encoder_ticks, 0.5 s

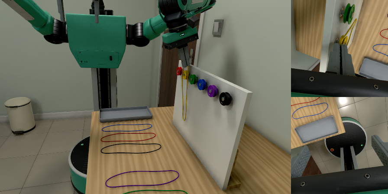R joints 125 18 -93 92 -56 97 -105, 501 -3 1250, 0 0 -100, 0 -100 0, 110. L joints 131 45 -129 95 -77 95 -134, 596 382 1115, -5 34 -94, 13 -93 -34, 1. Torso joints 621. Camera 1243 168 1241, -92 10 -37, 9 99 4
3472,2251,994,3091,1408,3152,856,110,3535,2560,580,3128,1172,3132,527,1,621

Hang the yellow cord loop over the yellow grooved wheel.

3472,2251,994,3091,1408,3152,856,110,3540,2576,578,3159,1166,3131,543,0,621
